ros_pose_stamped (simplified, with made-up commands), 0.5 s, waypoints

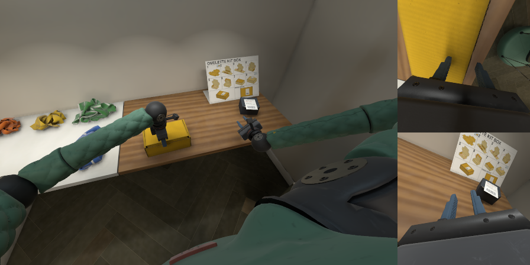R 583 -565 126, 93 -28 -23, -10 -82 56, 32. L 682 -131 101, 12 -2 -99, -98 16 -12, 56. Camera 132 -45 716, 60 -32 -73, -48 -88 0
right_pose: {position: {x: 0.5828, y: -0.5651, z: 0.1258}, orientation: {x: 0.775, y: 0.128, z: 0.557, w: 0.270}}
right_gripper: {position: 0.0322}
left_pose: {position: {x: 0.6820, y: -0.1310, z: 0.1011}, orientation: {x: -0.645, y: 0.761, z: -0.047, w: 0.040}}
left_gripper: {position: 0.0563}

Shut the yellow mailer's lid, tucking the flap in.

right_pose: {position: {x: 0.5912, y: -0.6831, z: 0.1183}, orientation: {x: 0.751, y: 0.251, z: 0.453, w: 0.410}}
right_gripper: {position: 0.0352}
left_pose: {position: {x: 0.6823, y: -0.1306, z: 0.0858}, orientation: {x: -0.646, y: 0.763, z: -0.001, w: 0.000}}
left_gripper: {position: 0.0562}
